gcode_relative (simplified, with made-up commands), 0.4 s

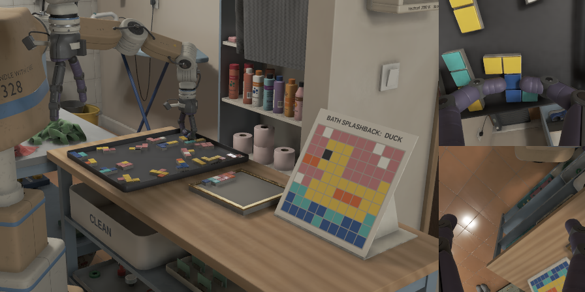R 336 -268 358, 0 0 -100, 0 100 0, 126, tips 0 -74 146, 0 74 147. L 381 626 11, 0 0 -100, -60 80 0, 14, tips 0 16 130, 0 -14 130. Base. Camera 846 -1446 688, -16 94 -32, 99 17 1

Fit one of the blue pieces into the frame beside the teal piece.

T2 G91 G1 X0.2 Y0.4 Z17.6 A0.0 B0.1 C-3.1 S0.0
T2 M100 (thumb) 0.0 -2.6 -0.5
T2 M100 (index) 0.0 2.0 -0.6
